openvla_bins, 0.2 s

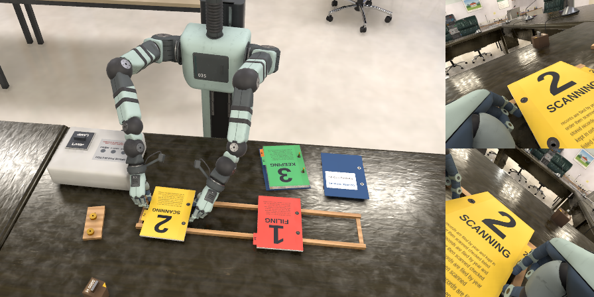R -261 189 1432, 23 71 67, -14 70 -70, 8, tips 12 25 104, 13 54 105, 5 37 63, -8 34 56. L -104 218 1407, -52 55 65, 13 -70 70, 36, tips 11 -6 104, 12 -73 105, 5 -37 62, -8 -34 55. Base. Camera 1170, 0 -71 -71

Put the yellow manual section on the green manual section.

133 129 128 126 127 127 24 128 128 128 128 128 128 128 128 128 128 128 128 123 128 129 128 128 128 112 128 128 128 128 128 128 128 128 128 128 128 128 128 128 128
